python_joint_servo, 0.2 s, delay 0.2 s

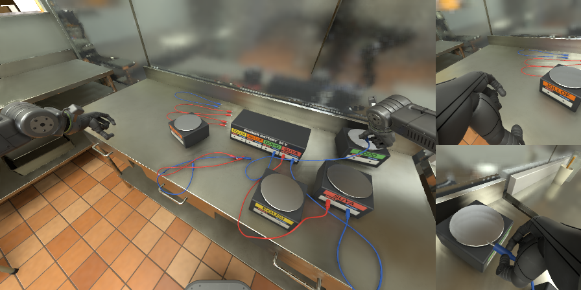R joints 94 68 -100 77 56 -79 126, 566 -566 151, 41 3 -91, -22 -97 -13, 2, tips 16 28 91, 16 47 91, 6 38 54, -8 35 48, -18 34 43. L joints 106 81 -108 103 85 -39 56, 561 358 211, 20 -50 -84, -94 -34 -2, 34, tips 13 -7 93, 13 -71 94, 5 -37 62, -8 -34 55, -18 -33 50. Torso joints 789. Base. Head 0 45. Camera 135 -6 562, 71 0 -71, 0 -100 0
right.servo_j([1.642, 1.192, -1.754, 1.350, 0.986, -1.372, 2.207])
right.gripper.move(0.002)
right.move_thumb(0.016, 0.028, 0.091)
right.move_index(0.016, 0.047, 0.091)
right.move_middle(0.006, 0.038, 0.054)
right.move_ring(-0.008, 0.035, 0.048)
right.move_little(-0.018, 0.034, 0.043)
left.servo_j([1.850, 1.407, -1.884, 1.791, 1.479, -0.674, 0.974])
left.gripper.move(0.034)
left.move_thumb(0.013, -0.007, 0.093)
left.move_index(0.013, -0.071, 0.094)
left.move_middle(0.005, -0.037, 0.062)
left.move_ring(-0.008, -0.034, 0.055)
left.move_little(-0.018, -0.033, 0.050)
torso.move(0.789)
base.move(0.000, 0.000, 0.000)
head.move(-0.001, 0.784)

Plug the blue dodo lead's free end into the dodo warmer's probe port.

right.servo_j([1.645, 1.189, -1.754, 1.357, 0.982, -1.381, 2.213])
right.gripper.move(0.000)
right.move_thumb(0.016, 0.033, 0.089)
right.move_index(0.016, 0.042, 0.089)
right.move_ring(-0.009, 0.035, 0.048)
right.move_little(-0.018, 0.034, 0.044)
left.servo_j([1.846, 1.408, -1.885, 1.781, 1.493, -0.668, 0.958])
left.move_thumb(0.013, -0.008, 0.093)
base.move(0.000, -0.026, -0.023)
head.move(-0.003, 0.785)
